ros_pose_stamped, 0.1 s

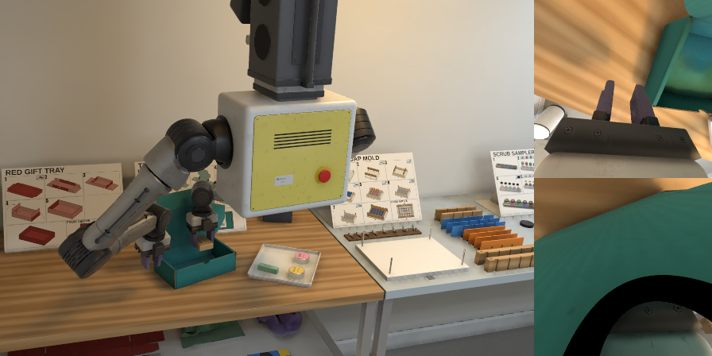R 449 51 106, 0 0 -100, 8 -100 0, 51. L 363 252 108, 20 5 -98, 20 -98 -1, 28. Base. Camera -1192 662 985, 83 -43 -34, -44 -90 5
right_pose: {position: {x: 0.4490, y: 0.0505, z: 0.1057}, orientation: {x: 0.999, y: 0.041, z: -0.002, w: 0.001}}
right_gripper: {position: 0.0512}
left_pose: {position: {x: 0.3626, y: 0.2518, z: 0.1081}, orientation: {x: -0.989, y: -0.099, z: -0.104, w: 0.014}}
left_gripper: {position: 0.0280}
base: {forward: 0.0000, left: 0.0000, turn_left: 0.000}

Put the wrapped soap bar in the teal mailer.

right_pose: {position: {x: 0.4378, y: 0.1071, z: 0.1047}, orientation: {x: 0.997, y: 0.076, z: 0.001, w: -0.002}}
right_gripper: {position: 0.0418}
left_pose: {position: {x: 0.3626, y: 0.2521, z: 0.1083}, orientation: {x: -0.989, y: -0.099, z: -0.104, w: 0.014}}
base: {forward: 0.0001, left: 0.0000, turn_left: 0.000}
